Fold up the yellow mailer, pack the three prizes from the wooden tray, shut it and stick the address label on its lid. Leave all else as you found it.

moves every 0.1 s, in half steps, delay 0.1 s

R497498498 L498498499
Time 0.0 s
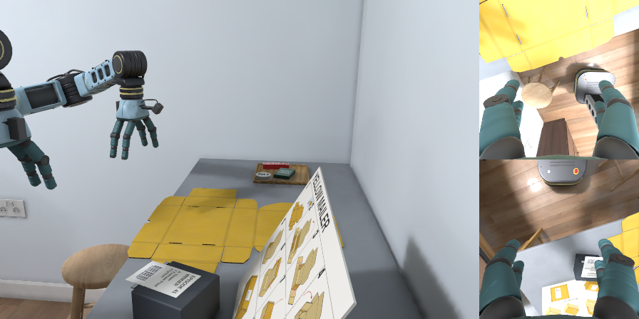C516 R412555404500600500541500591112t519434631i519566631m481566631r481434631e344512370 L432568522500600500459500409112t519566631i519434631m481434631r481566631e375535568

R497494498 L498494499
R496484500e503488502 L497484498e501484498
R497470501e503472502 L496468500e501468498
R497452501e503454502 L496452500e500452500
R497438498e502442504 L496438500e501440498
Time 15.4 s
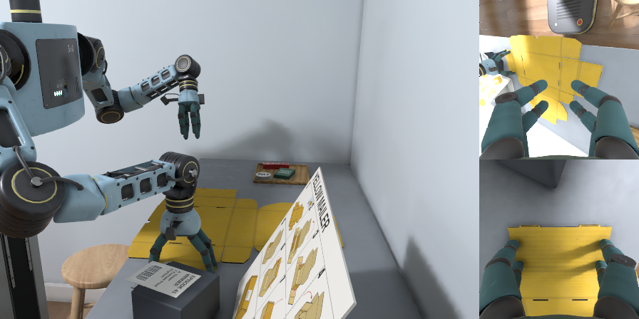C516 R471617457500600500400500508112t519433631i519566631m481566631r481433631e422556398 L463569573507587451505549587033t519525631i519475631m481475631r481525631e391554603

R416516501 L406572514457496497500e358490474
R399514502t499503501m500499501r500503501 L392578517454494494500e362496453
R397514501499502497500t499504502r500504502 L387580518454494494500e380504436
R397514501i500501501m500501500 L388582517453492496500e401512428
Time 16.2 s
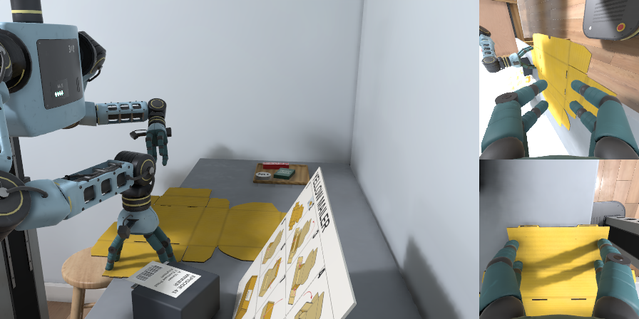C516 R445617458500600500400500510112t518433631i519565632m481565632r481433631e410556390 L432594577515551415505585552033t519525631i519475631m481475631r481525631e357555587

Rt500504501m500501499r500505502 L447598502478498498500
Ri500501499 L468604499487498499500
R492512497i500501499 L484608495
Ri500502499 L494604491
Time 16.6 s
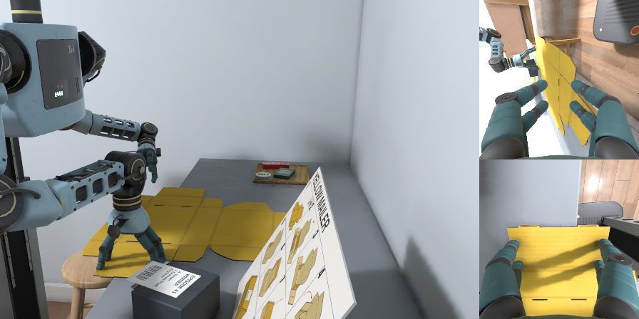C516 R443617458500600500400500510112t518434631i519565632m481566631r481433631e409557390 L425608577517541410505591542033t519525631i519475631m481475631r481525631e357556586

Rm500501500 L498576492
R492512497500500500500r500505502
L499518497
L498506499502500501500
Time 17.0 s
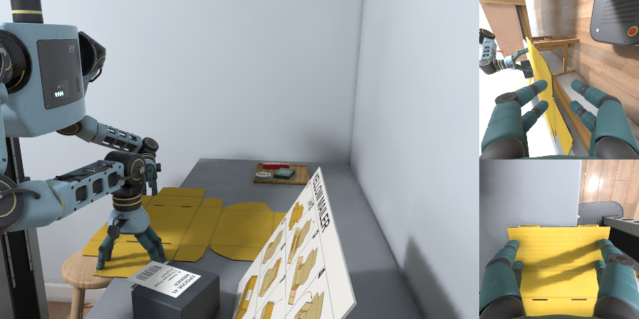C516 R443617458500600500400500510112t518434631i519566631m481566631r481433631e409557390 L425619576517540410505591542033t519525631i519475631m481475631r481525631e363560585

Rt501504501i500502499r500506502
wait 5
Rt500503502 L497498498
hold
hold
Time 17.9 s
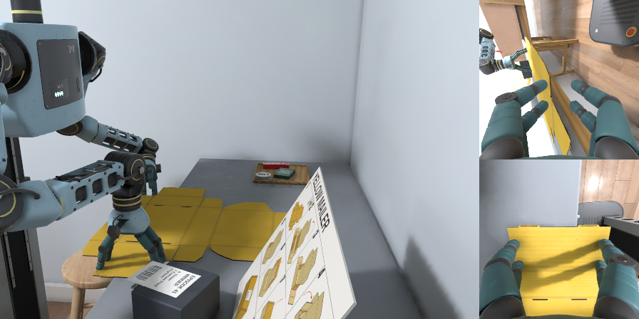C516 R443617458500600500400500510112t519434631i519566631m481566631r481434631e409557390 L425620576517541410505591542033t519525631i519475631m481475631r481525631e363560585

hold
hold
L498498480
Rt499503501 L497498460
L495500445
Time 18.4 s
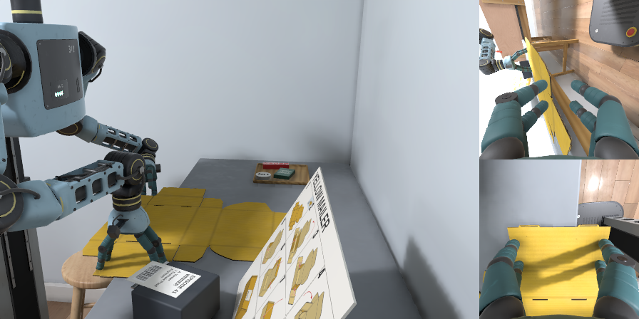C516 R443617458500600500400500510112t519434632i519566631m481566631r481434631e409557390 L425620575517541410505591542033t519525631i519475631m481475631r481525631e362560584

Rr500506502 L493500436
L494498435
R494512498500500500500 L493498436
L494498454
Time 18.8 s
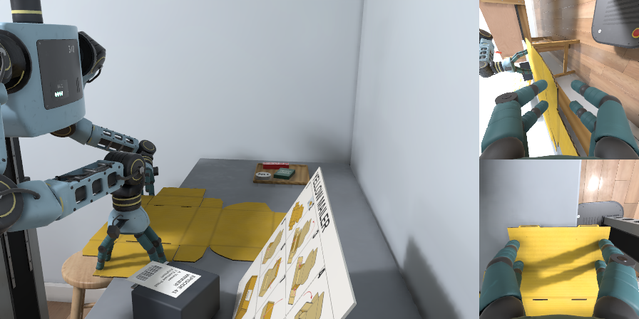C516 R443617458500600500400500510112t518434631i519566631m481566631r481434631e409557390 L424620567517541410505591542033t519525631i519475631m481475631r481525631e359560580

hold
Rt500503501i500502500
Rt500503500m500501499
hold
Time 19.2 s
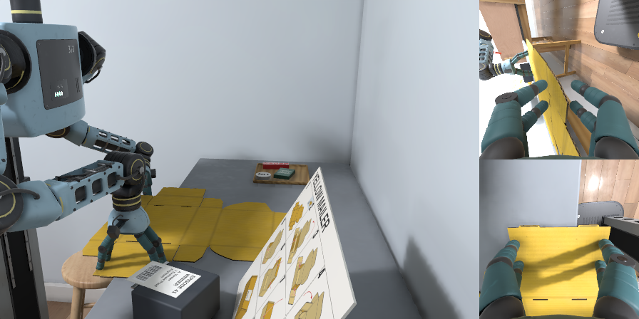C516 R443617458500600500401500510112t518434631i519566631m481566631r481434631e409557390 L423620561517541410505591542033t519525631i519475631m481475631r481525631e356560578

hold
Lt500495500i500505500m500505500r500495500
hold
Rt501502501 Lt500495500i500505500m500505500r500495500
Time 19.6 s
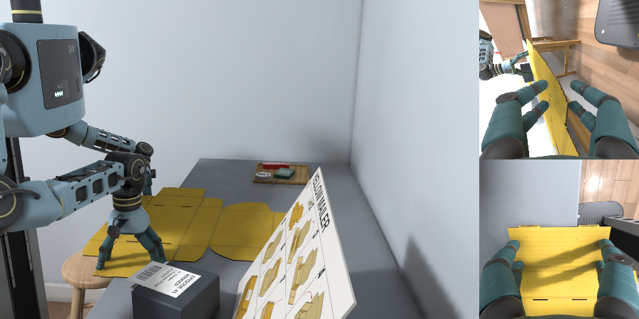C516 R443617458500600500400500510112t518435631i519567631m481566630r481434631e409557390 L423620561517541410505591542029t519522631i519477631m481477631r481523631e356560578

Ri500501499m500500501 Lt500495500i500505500m500505500r500495500
Lt500495500i500505500m500505500r500495500
Rt500502501 Lt500495500i500505500m500505500r500495500
Lt500495500i500505500m500505500r500495500
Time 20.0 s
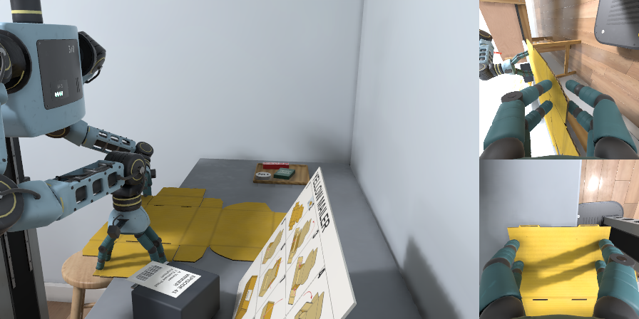C516 R443617458500600500400500510112t519434631i519566631m481566631r481434631e409557390 L423620561517541410505591542017t519516631i519483631m481483631r481517631e356560578

Lt500495500i500505500m500505500r500495500
Rt500502502 Lt500495500i500505500m500505500r500495500
Lt500495500i500505500m500505500r500495500
Rt500502501 Lt500495500i500501500m500505500r500495500
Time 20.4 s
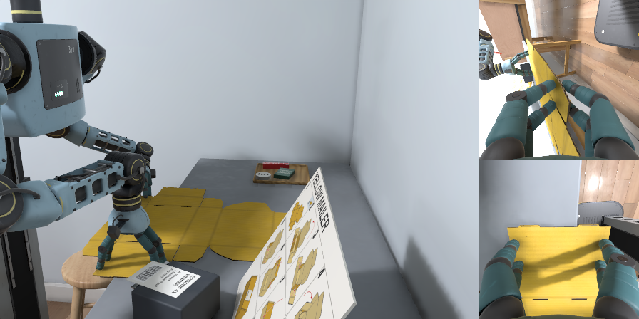C516 R443617458500600500400500510112t519434631i519566631m481566631r481434631e409557390 L423620561517541410505591542006t519510631i519488631m481488631r481512631e356560578

Rt500502501 Lt500495500m500505500r500500499
Ri500501500 L499496497m500505500r500500499
L499490497t500494497i500514495m500511495r500487495
L499484494t500487492i500525487m500521487r500475487
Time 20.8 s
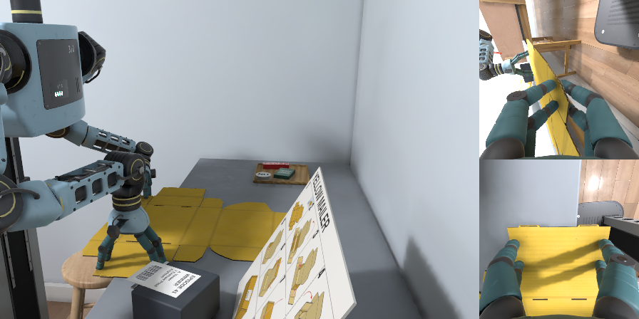C516 R443617458500600500400500510112t519434632i519566631m481566631r481434631e409557390 L423620561517541410505591542002t519506632i519488632m481493632r481511631e356560578

L499480494t500481487i500532480m500528480r500468480
Rt500502500m500500499 L499478494t500482488i500530481r500470481
Rr500505502 L499476494t500482489i500529482m500527482r500472482
L500478496498498511500t500483490
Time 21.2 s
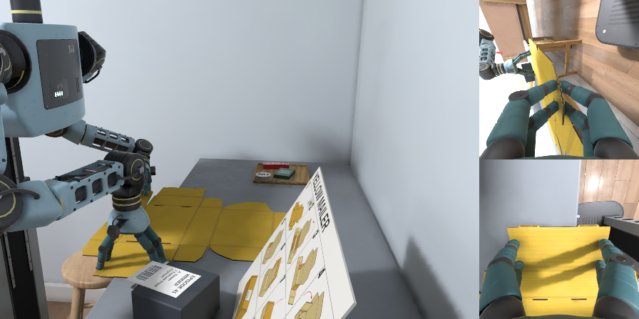C516 R443617458500600500400500510112t519434631i519566631m481566631r481434631e409557390 L423616561517541410505591542000t519504629i519491630m481494630r481507630e355559577

L505480496495498530500
L511482498495498549500
L515484498492498561500
Rt499502501m500500501 L517486499492498566500
